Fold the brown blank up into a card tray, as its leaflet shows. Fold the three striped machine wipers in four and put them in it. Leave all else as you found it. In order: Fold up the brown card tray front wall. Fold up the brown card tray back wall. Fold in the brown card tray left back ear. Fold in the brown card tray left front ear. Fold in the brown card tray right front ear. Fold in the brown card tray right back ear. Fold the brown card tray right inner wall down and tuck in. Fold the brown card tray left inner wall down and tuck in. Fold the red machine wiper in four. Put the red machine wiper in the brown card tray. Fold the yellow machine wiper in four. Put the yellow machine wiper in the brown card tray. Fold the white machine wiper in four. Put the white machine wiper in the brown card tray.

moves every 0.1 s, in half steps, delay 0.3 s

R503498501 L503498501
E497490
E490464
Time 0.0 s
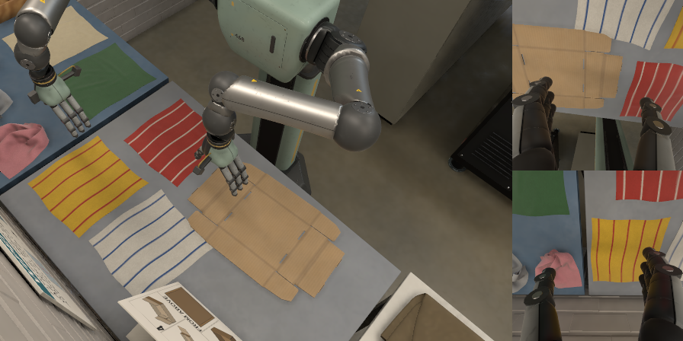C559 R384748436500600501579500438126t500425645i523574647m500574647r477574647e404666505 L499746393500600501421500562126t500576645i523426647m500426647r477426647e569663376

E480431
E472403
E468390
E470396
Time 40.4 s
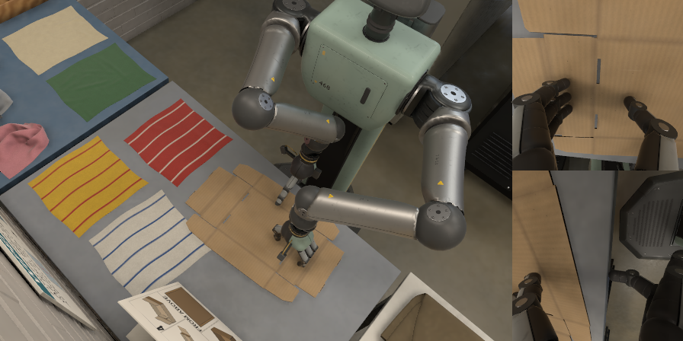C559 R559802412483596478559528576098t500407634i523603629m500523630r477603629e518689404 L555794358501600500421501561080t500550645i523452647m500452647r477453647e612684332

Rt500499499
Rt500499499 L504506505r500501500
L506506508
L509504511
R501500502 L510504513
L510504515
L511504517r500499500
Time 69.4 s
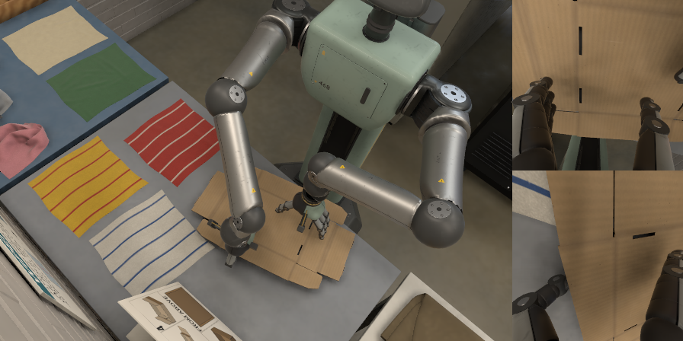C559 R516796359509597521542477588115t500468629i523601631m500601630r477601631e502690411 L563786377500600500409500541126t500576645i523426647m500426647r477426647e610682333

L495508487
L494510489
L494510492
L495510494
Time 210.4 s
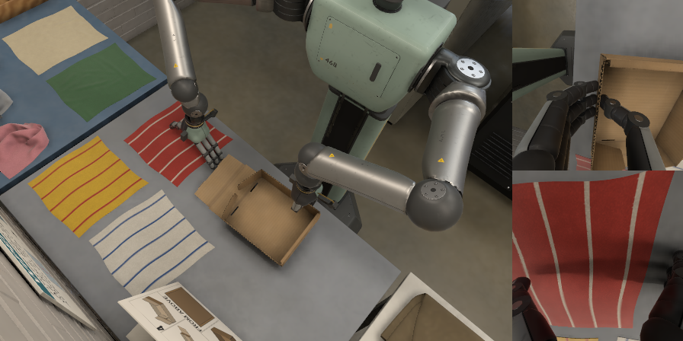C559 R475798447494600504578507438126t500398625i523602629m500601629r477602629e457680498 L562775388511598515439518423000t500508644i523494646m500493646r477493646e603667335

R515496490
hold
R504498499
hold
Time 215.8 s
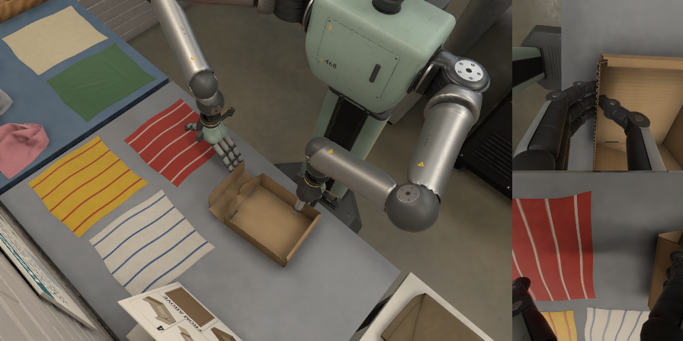C559 R491779433500600501578501438126t500398625i523600630m500601629r477602629e456673487 L565787391498600497438496421000t500508644i523493646m500494646r477494645e597677338

R520486484i500498501m500499501 L503510500
R521488481m500499500
R521490481 L503508500t500480489r500511495
R522492483
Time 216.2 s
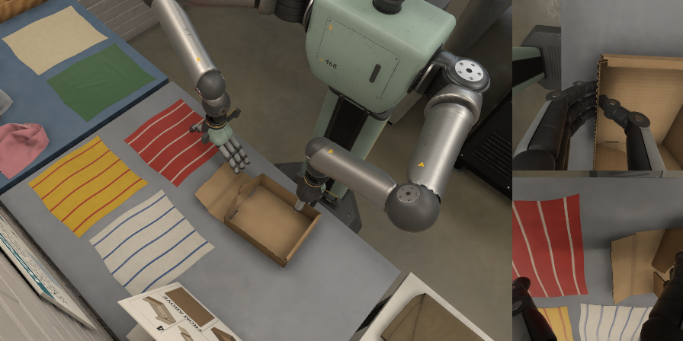C559 R495775429500600500578500438126t500398625i523604627m500603628r477602629e456672481 L565787391498600497438496421000t500508644i523493646m500494646r477494645e597677338

R520494484
R519494485m500503498
R518496484
R516498485e503496478
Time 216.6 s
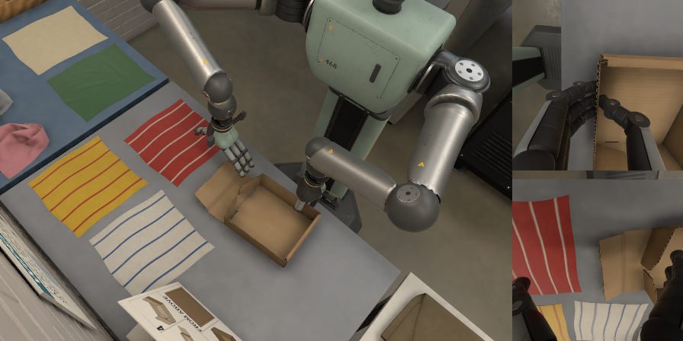C559 R499773425500600500578500438126t500398625i523600630m500599631r477602629e457671475 L565787391498600497438496421000t500508644i523493646m500494646r477494645e597677338

R516498488e502496480
Re501494489
hold
hold
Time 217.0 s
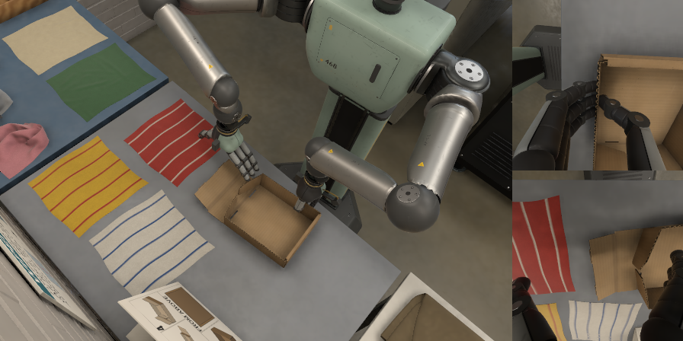C559 R503772422500600500578500438126t500398625i523600630m500602629r477602629e458671470 L565787391498600497438496421000t500508644i523493646m500494646r477494645e596677338

R502498499
hold
hold
hold
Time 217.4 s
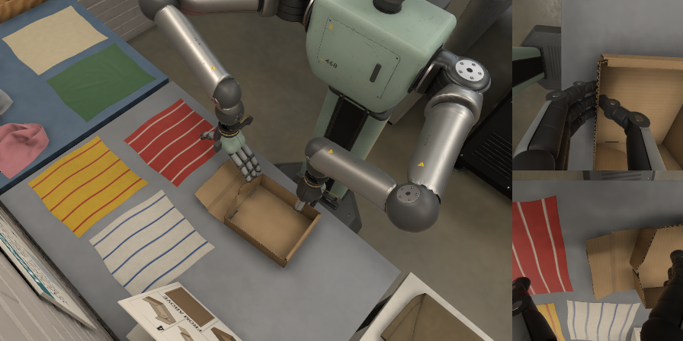C559 R504772421500600500578500438126t500398625i523600630m500602629r477602629e458670468 L565787391498600497438496421000t500508644i523493646m500494646r477494645e596677338

Rt500512512
Rt500516515
Rt500521516
hold
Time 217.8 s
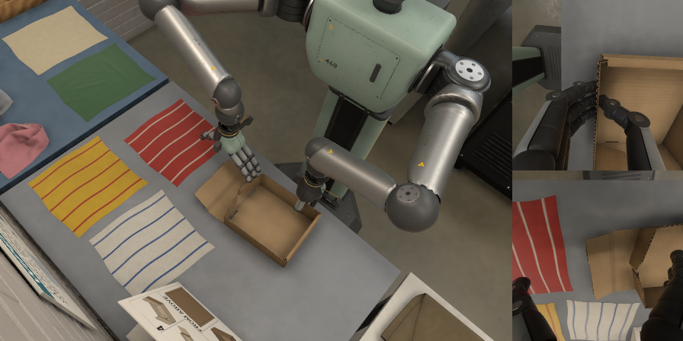C559 R504772421500600500578500438126t500398625i523600630m500602629r477602629e458670468 L565787391498600497438496421000t500508644i523493646m500494646r477494645e596677338

Rt500527514
Rt500528512
Rt500529511
Rt500530508
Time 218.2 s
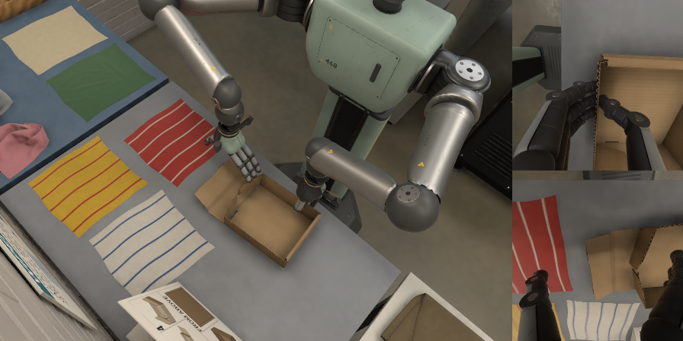C559 R504772421500600500578500438126t500417641i523600630m500602629r477602629e458670468 L565787391498600497438496421000t500508644i523493646m500494646r477494645e596677338

Rt500524505
hold
Lt500480490i500513494m500517492r500510496
Rt500506500
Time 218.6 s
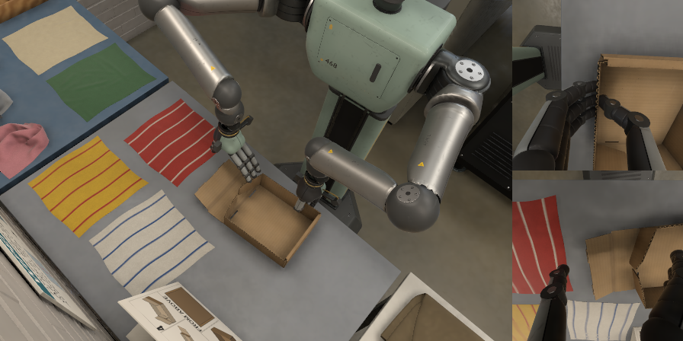C559 R504772421500600500578500438126t500448653i523600630m500602629r477602629e458670468 L565787391498600497438496421000t500508644i523493646m500494646r477494645e596677338

R500500500t500505500
R486504498498498497500t500505500
R471508495495498494500t500505500
R461512492494496492500t500505499
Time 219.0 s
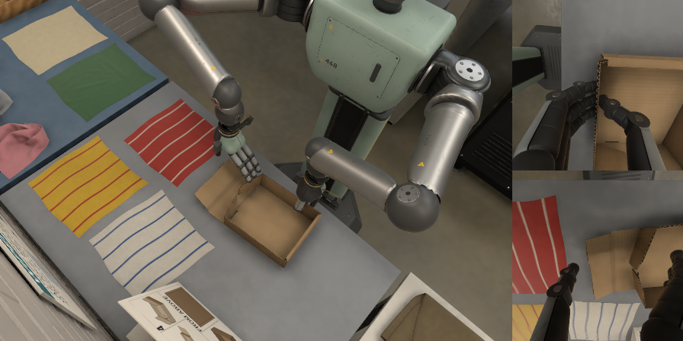C559 R504772421500600500578500438124t500461655i523600630m500602629r477602629e458670468 L565787391498600497438496421000t500508644i523493645m500494646r477494645e596677338

R457518490492496493500t500504499
R459524489491496492500t500504499
R461530490493498491500t500506499
R468534492494500492500t500506499
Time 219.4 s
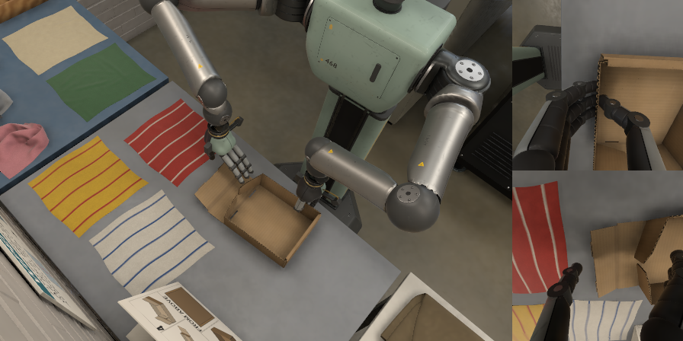C559 R497774419505600497580495440118t500467655i523600630m500602629r477602629e457672475 L565787391498600497438496421000t500508644i523493645m500494646r477494645e597677338

R474538493494500492500t500506498
R481538495493500495500t500506498
R488532497495500497500t500506498
R495518497t500506498
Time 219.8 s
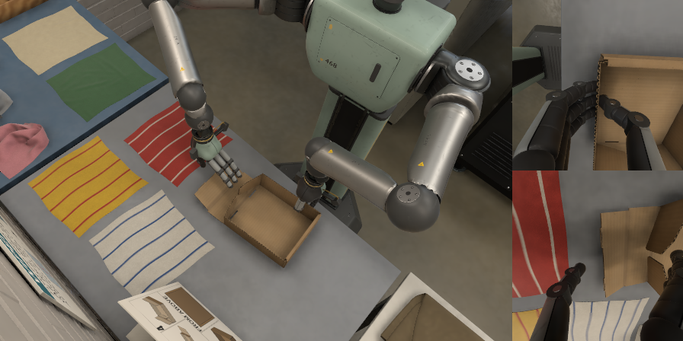C559 R489782417511599492580486441112t500472654i523600630m500602629r477602629e456675482 L565787391498600497438496421000t500508644i523493645m500494646r477494645e597677338

Rt500506497
Rt500506497
R503498500t500506497
Rt500507497
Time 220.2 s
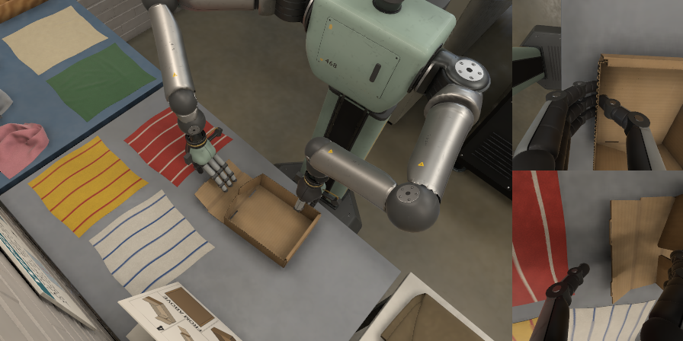C559 R486787416514598490579483442106t500479651i523600630m500602629r477602629e456679484 L565787391498600497438496421000t500508644i523493645m500494646r477494645e597677338

Rt500507496
Rt500506496
hold
hold
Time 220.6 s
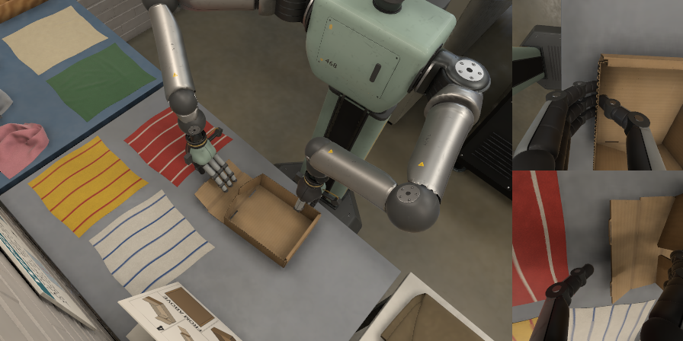C559 R486787416514598489579483442099t500486648i523600630m500602629r477602629e456679484 L565787391498600497438496421000t500508644i523493645m500494646r477494645e597677338

R503508500
R504518499
R506522498
R506520495
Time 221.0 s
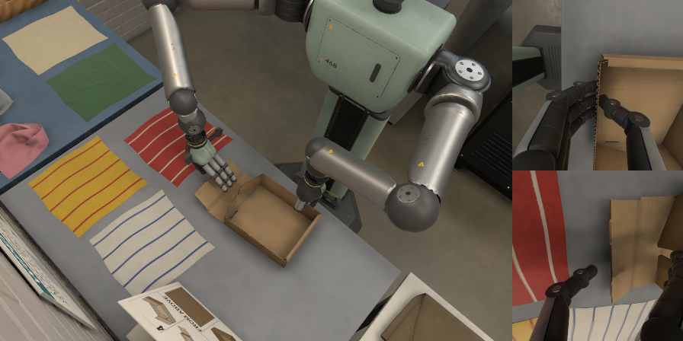C559 R486787416514598489579483442094t500491645i523600630m500602629r477602629e456679484 L565787391498600497438496421000t500508644i523493645m500494646r477494645e597677338

R509514493
R514506492e501500482
R517502489
R522502486
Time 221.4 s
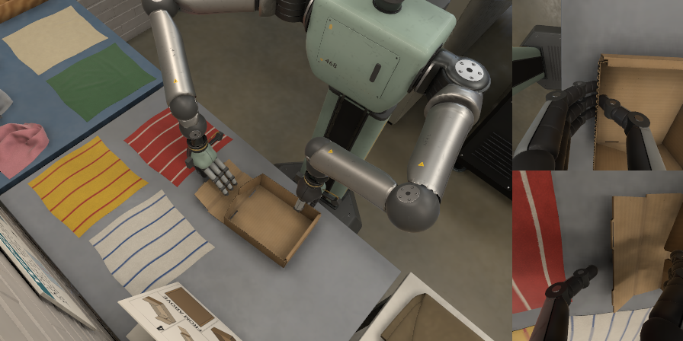C559 R487792416514599490579483442094t500491645i523600630m500602629r477602629e457682483 L565787391498600497438496421000t500508644i523493645m500494646r477494645e597677338

R525502483502500499500
R525500483 Lt500480490i500514494m500518491
R525496483502500503500
R525492483502502506500
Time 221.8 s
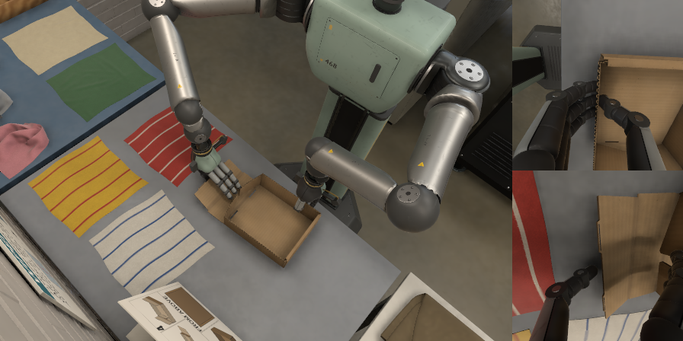C559 R491793413514598490579483442094t500491644i523600630m500602629r477602629e457682479 L565787391498600497438496421000t500508644i523493645m500494646r477494645e597677338

R522488483506502511500
R519486488511500514500t500499501
R517482489514500517500t500501499
R514478492514500517500t500503497
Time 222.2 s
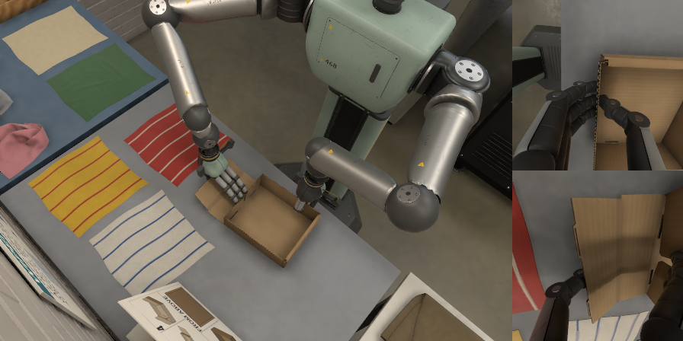C559 R496793410511599491579486441094t500491645i523600630m500602629r477602629e458683472 L565787391498600497438496421000t500508644i523493645m500494646r477494645e597677338

R514476492515500519500t500506495
R514478492515500519500t500507494
R515478490515500519500t500506495e536476419
R515478490515500519500e542470417
